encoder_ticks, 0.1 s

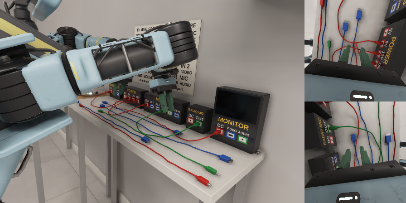R joints 138 21 -108 85 -83 99 -35, 559 -170 94, 2 -37 -93, -100 -7 1, 28. L joints 144 22 -118 88 -77 93 -32, 550 194 90, 0 36 -93, 100 0 0, 30. Torso joints 380. Base. Camera 17 -659 309, 66 71 -25, 74 -67 5
3616,2287,819,3012,1101,3175,1654,28,3688,2297,710,3049,1173,3104,1687,30,380,0,0,2048

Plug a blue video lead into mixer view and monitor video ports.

3615,2290,819,3013,1100,3174,1653,28,3687,2294,710,3047,1174,3105,1688,30,380,0,-19,2047
